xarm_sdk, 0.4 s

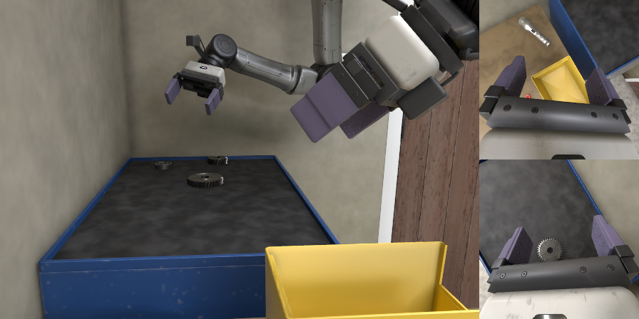R 392 -280 207, 68 36 -64, 60 -77 21, 94. L 511 292 238, 38 -64 -67, -90 -41 -12, 94. Base. Camera 803 576 290, -53 -82 -23, -84 54 0
right.set_servo_cartesian([392.4, -280.0, 207.4, 162.3, -47.6, 51.1])
right.set_gripper_position(850)
left.set_servo_cartesian([510.8, 292.4, 237.8, -170.0, -47.4, -72.9])
left.set_gripper_position(850)
base.move(0.0, 0.0, 0.0)

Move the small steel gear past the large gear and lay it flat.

right.set_servo_cartesian([390.7, -279.9, 206.9, 162.3, -47.7, 51.1])
left.set_servo_cartesian([509.4, 292.5, 237.1, -170.1, -47.4, -72.8])
base.move(-1.1, 0.6, -0.1)
